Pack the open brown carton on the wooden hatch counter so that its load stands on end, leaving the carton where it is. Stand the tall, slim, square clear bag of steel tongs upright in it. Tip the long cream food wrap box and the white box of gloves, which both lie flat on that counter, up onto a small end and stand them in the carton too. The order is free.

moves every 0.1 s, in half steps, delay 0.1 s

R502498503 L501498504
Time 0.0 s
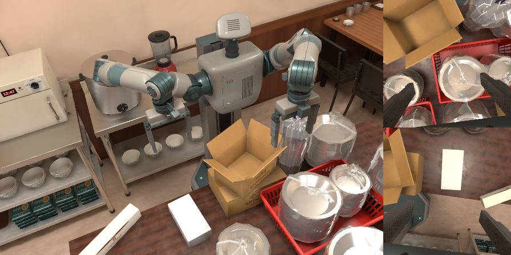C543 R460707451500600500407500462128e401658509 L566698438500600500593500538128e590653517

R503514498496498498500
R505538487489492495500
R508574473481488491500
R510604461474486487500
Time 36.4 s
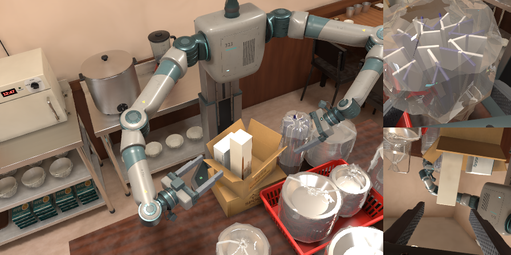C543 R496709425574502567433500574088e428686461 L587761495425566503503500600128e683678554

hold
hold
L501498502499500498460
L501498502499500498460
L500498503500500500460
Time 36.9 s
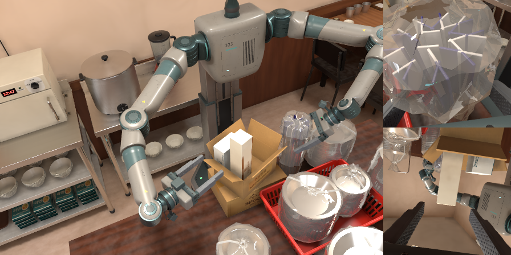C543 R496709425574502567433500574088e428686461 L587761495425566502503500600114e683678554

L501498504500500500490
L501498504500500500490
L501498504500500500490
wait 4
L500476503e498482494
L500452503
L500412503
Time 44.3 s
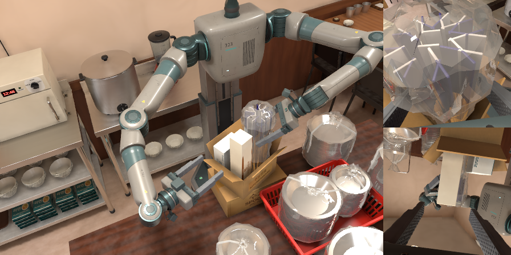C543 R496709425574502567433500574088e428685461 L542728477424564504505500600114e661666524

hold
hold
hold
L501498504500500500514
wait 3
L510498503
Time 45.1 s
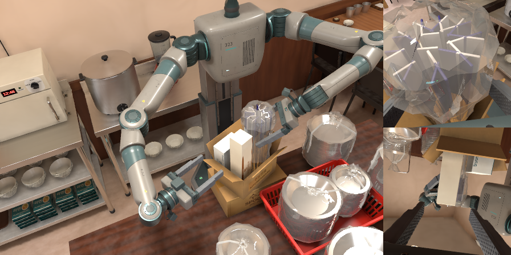C543 R496709425574502567433500574088e428685461 L542727477424564504505500600128e661666524

L524484503500500497500
L546464502
L568440503
L586424503
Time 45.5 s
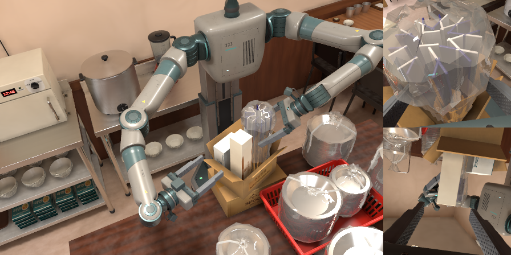C543 R496709425574502567433500574088e428685461 L546724476424565504505500600128e664664528

L596412501
L598408500
L598404500e533462550
L590404500
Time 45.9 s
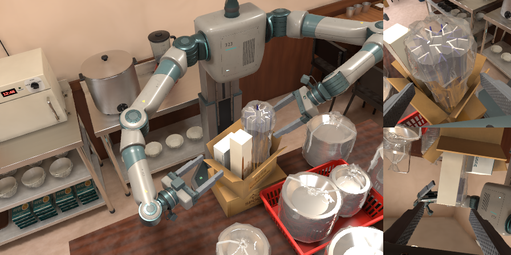C543 R496709425574502567433500575088e428685461 L562711476424565504505500600128e671659537

L583410500
L570422502
L554440504
L537458504
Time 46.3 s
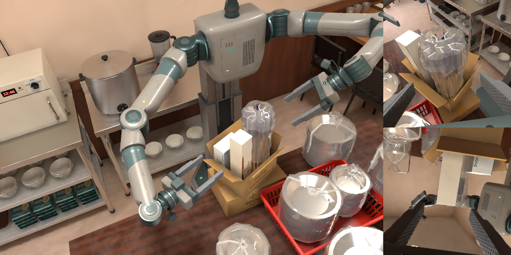C543 R496709425574502567433500574088e428685461 L574698475424565504505500600128e675654542

hold
hold
hold
hold
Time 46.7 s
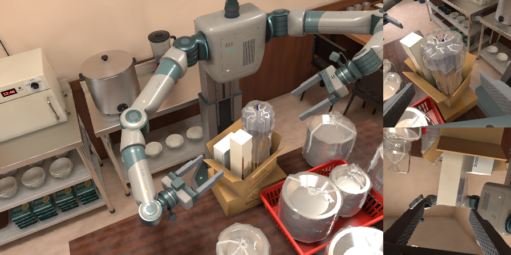C543 R496709425574502567433500574088e428685461 L578693475424565504505500600128e676653544

hold
hold
L502498503
L504498502
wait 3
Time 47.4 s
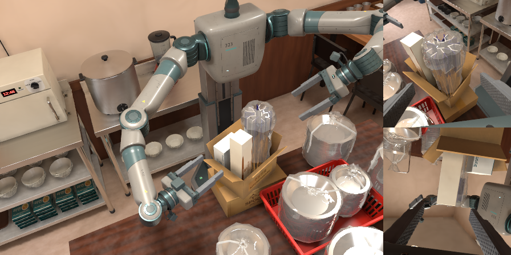C543 R496709425574502567433500574088e428685461 L578693475424565504505500600128e676653545

hold
hold
hold
hold
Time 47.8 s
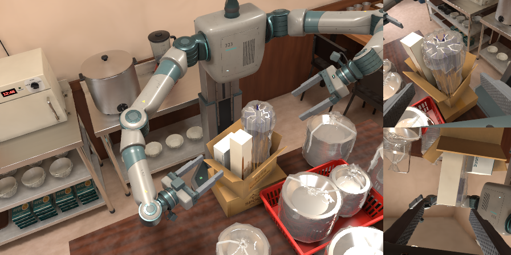C543 R496709425574502567433500574088e428685461 L578693475424565504505500600128e676653545

hold
hold
hold
hold
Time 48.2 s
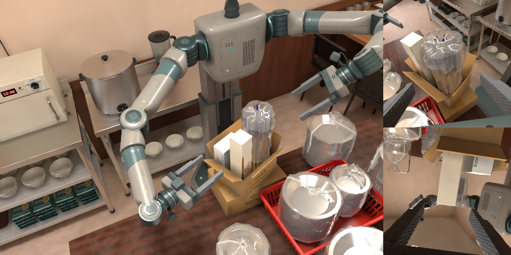C543 R496709425574502567433500574088e428685461 L578693475424565504505500600128e676653545

done
